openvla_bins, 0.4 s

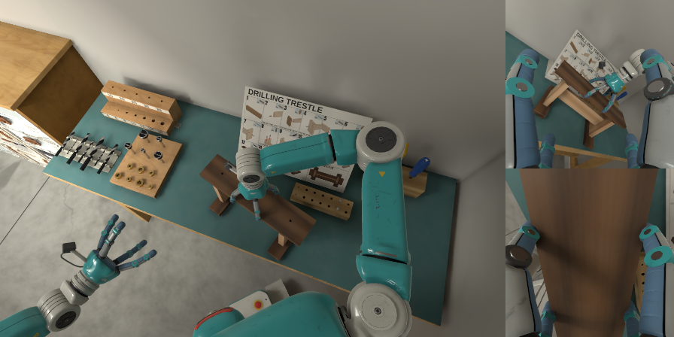R 7 86 898, 6 43 90, 99 -14 0, 123, tips 0 -70 123, 67 0 124, 0 67 124, -68 0 124. L -302 169 737, 62 -69 38, -3 -50 -87, 126, tips 0 73 123, 73 0 123, 0 -73 123, -73 0 123. Base. Camera 1025, -7 -44 -90

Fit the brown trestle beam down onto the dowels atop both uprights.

127 124 122 128 128 128 220 129 127 128 125 129 124 132 126 126 126 129 130 128 128 128 128 128 128 255 128 128 128 128 128 128 128 128 128 128 128 128 128 128 128
